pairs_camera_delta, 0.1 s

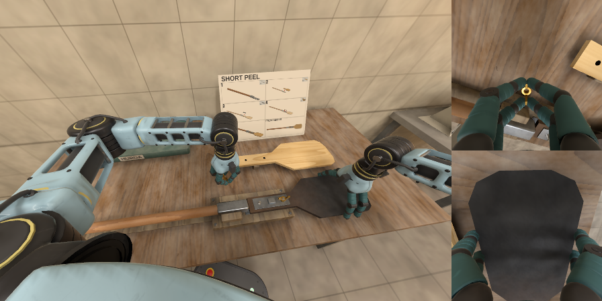R 389 149 529, 0 65 76, 14 75 -65, 112, tips 18 -77 124, 19 76 125, -19 76 125, -19 -77 124. L -2 95 538, 0 66 75, 86 -39 34, 0, tips 18 7 131, 19 -8 131, -19 -8 131, -19 7 130. Base. Head 17 49. Camera 1358, 0 -66 -75

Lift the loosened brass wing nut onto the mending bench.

R: position x=+0 y=+1 z=+1 thumb thumb_x=+0 thumb_y=+12 thumb_z=+5 index index_x=+0 index_y=-25 index_z=+9 middle middle_x=+0 middle_y=-26 middle_z=+9 ring ring_x=+0 ring_y=+30 ring_z=+10 | L: position x=-4 y=+22 z=+31 rotation rx=+0.5 ry=+18.4 rz=+21.1 grip=+1 thumb thumb_x=+0 thumb_y=-8 thumb_z=-3 index index_x=+0 index_y=+12 index_z=-6 middle middle_x=+0 middle_y=+12 middle_z=-5 ring ring_x=+0 ring_y=-11 ring_z=-5 | base forward=+0 left=+0 turn_left=+0.0
